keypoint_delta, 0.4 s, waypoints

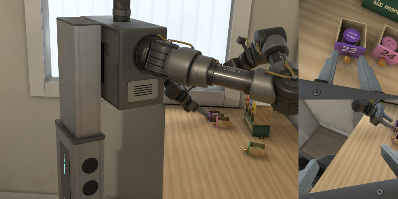R 292 364 1370, -49 62 62, 79 1 61, 110. L 301 654 1738, 78 60 18, 22 0 -98, 34. Base. Camera 693, 1 32 95, 100 -4 0

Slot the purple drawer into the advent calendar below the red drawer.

R500500500 L512521503500500500500500500
